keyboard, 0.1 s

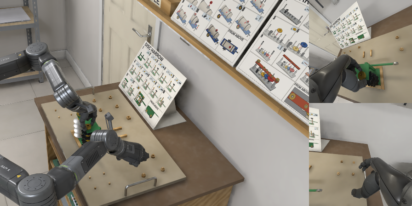R 0 995 1074, -6 91 42, 99 0 13, 69, tips 15 5 124, 24 89 125, 6 89 125, -10 41 66, -21 39 60. L -184 1003 1259, 1 100 -1, -54 0 -84, 16, tips 15 -25 124, 15 -68 125, 6 -44 74, -10 -40 65, -22 -39 60. Base. Camera 1157, 5 56 82, 100 -9 0

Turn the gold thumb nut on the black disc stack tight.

L> s1 q1 x5 thumb 0 -2 0
